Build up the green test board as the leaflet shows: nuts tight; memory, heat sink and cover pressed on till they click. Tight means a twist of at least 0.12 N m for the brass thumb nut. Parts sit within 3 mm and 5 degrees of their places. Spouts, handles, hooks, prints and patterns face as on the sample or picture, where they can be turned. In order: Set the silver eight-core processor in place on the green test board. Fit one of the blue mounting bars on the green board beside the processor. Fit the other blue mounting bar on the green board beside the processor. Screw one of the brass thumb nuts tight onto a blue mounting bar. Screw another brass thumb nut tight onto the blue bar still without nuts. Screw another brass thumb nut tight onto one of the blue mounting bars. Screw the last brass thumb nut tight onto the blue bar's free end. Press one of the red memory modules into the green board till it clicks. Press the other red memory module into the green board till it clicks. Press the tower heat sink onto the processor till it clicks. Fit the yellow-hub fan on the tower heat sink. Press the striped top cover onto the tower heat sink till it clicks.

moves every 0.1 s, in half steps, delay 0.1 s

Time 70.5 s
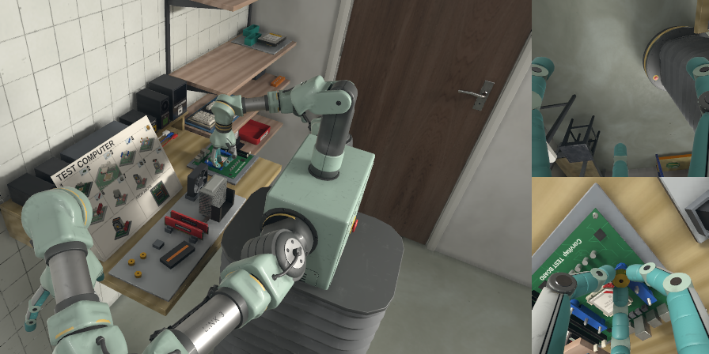C537 R488743585500600500400500508016t500485647i514508647m486508646e557668581 L436679371500600500510500599142t500582647i571459647m429459647e473644316

R502494499500390500500
R501494497500368500500
R502494499500360500500e492480501
R502496499500356500500t500499500
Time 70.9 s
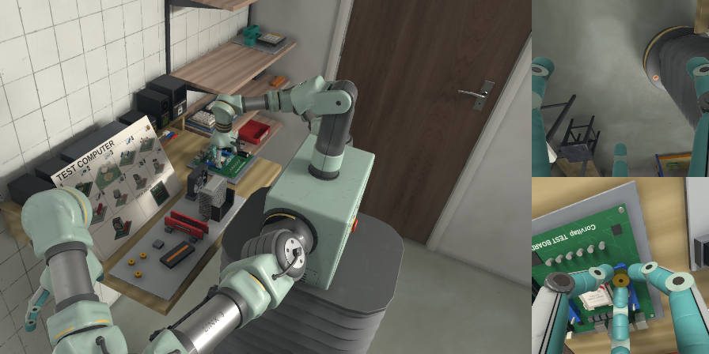C537 R488743585500600500412500452019t500483647i516509646m485509646e557666581 L436679371500600500510500599142t500582647i571459647m429459647e473644316

R502496499500356500500
R502498499500356500500t500499500
R502498499500356500500
R502498499500356500500
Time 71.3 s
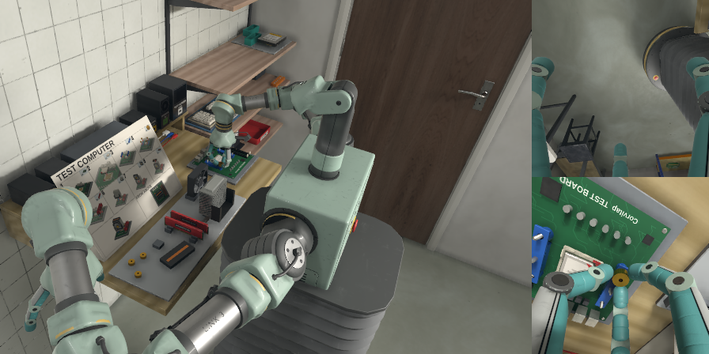C537 R488742585500600500465500406020t500482647i516509646m485509646e556664581 L436679371500600500510500599142t500582647i571459647m429459647e473644316

R502496499500356500500m499500500
R502496499500356500500
R502496499500356500500
R502498499500356500500e489484500
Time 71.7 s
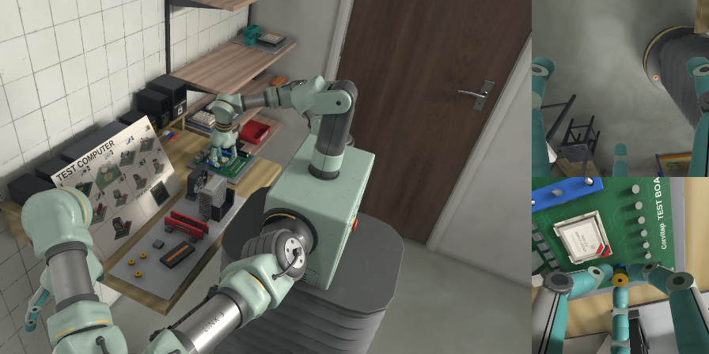C537 R488742585500600500552500415021t500482647i516509646m484509646e556662581 L436679371500600500510500599142t500582647i571459647m429459647e473644316

R502498499500356500500
R502498499500356500500
R502496499500356500500
R502496499500356500500
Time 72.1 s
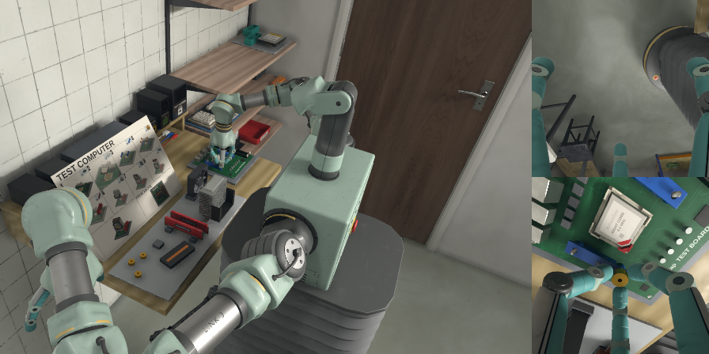C537 R488742585500600500595500469021t500482647i516509646m484509646e555660581 L436679371500600500510500599142t500582647i571459647m429459647e473644316

R502496499500356500500
R502498499500356500500
R502498499500356500500
R502498499500356500500e489486500
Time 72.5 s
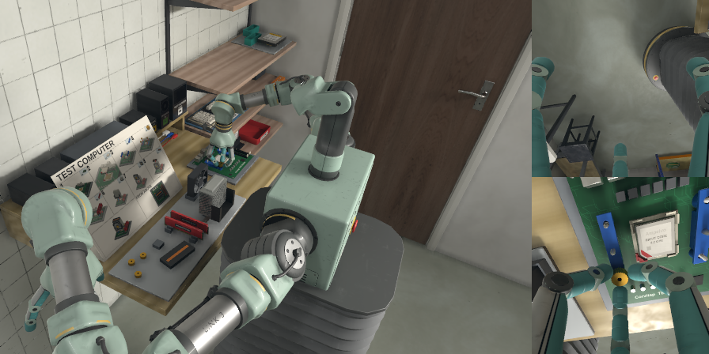C537 R488742585500600500588500548021t500482647i516509646m484509646e554659581 L436679371500600500510500599142t500582647i571459647m429459647e473644316

R502498499500356500500
R502496499500356500500
R502498499500356500500
R502500499500356500500
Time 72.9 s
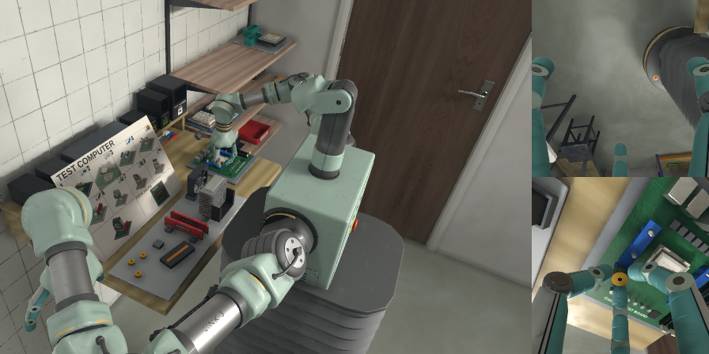C537 R488742585500600501526499596021t500482647i516509646m484509646e554656581 L436679371500600500510500599142t500582647i571459647m429459647e473643316

R502500499500356500500
R502502499500356500500
R502500499500380500500
R502500499500422500500
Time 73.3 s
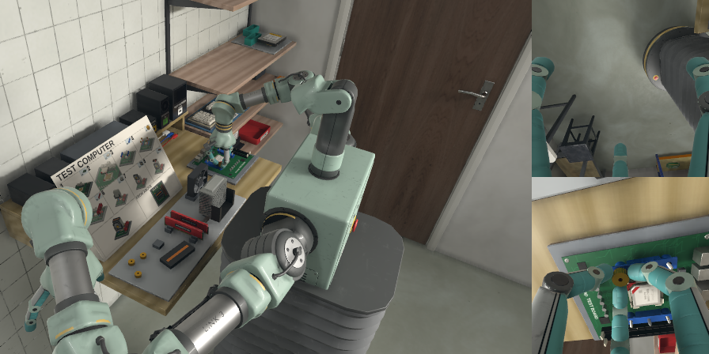C537 R488743585500600500440499580021t500482647i516509646m484509646e553655581 L436679371500600500510500599142t500582647i571459647m429459647e473643316

hold
hold
hold
hold
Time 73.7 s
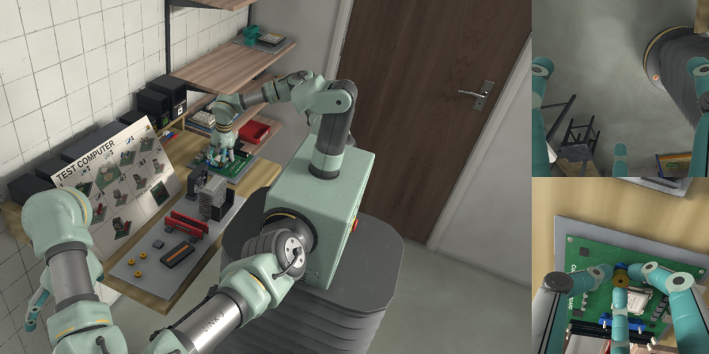C537 R488743585500600500423500563021t500482647i516509646m484509646e553655581 L436679371500600500510500599142t500582647i571459647m429459647e473643316

R502498499500504500500t500504500i497498500m503499500
R502498499500514500500t500505500i496498500m504498500
R502498499500552500500t500505500i496498500
R502498499500592500500t500500499i500501500m501499500e493504498
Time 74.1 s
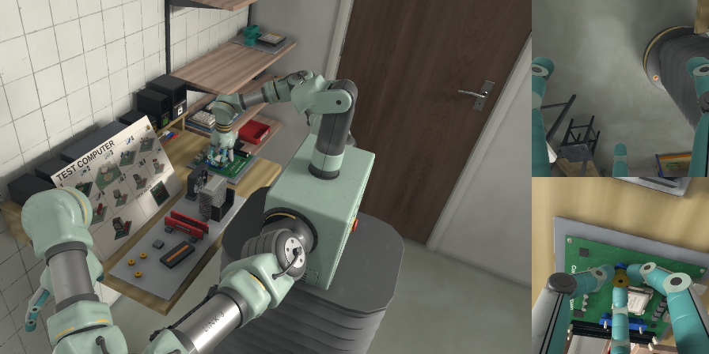C537 R488743585500600500428500570016t500485647i514508647m486508647e553655581 L436679371500600500510500599142t500582647i571459647m429459647e473643316

R502498499500624500500t500504498i496498498m504498498
R502498499500636500500t500507496i491495495m508495495
R502496499500642500500t500510496i488493494m510493494
R502496499500644500500i489494494
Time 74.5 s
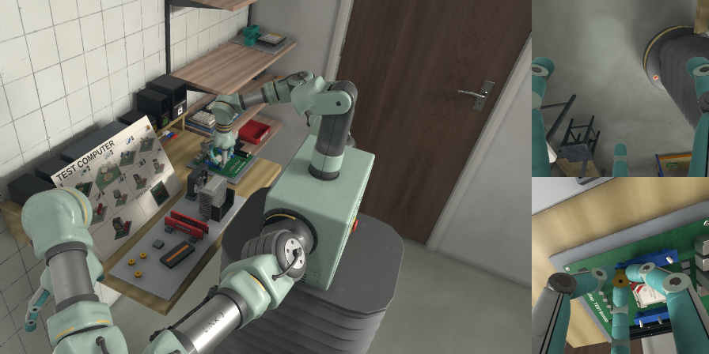C537 R488743585500600500482500598014t500485646i513507646m487508646e553656581 L436679371500600500510500599142t500582647i571459647m429459647e473644316

R502496499500644500500m509494495
R502496499501644502500
R502496499501644502500e498506501
R502496499500644500500
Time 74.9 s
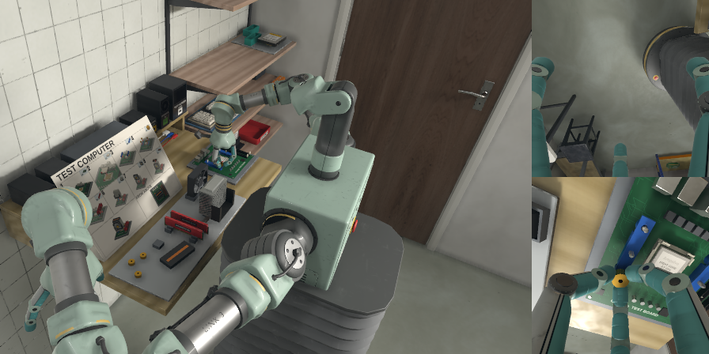C537 R488743585500600500567500575014t500486647i513507646m487507646e554658581 L436679371500600500510500599142t500582647i571459647m429459647e473644316

R502496499500644500500
R502498499500644500500
R503496501500644500500
R503496501500644500500
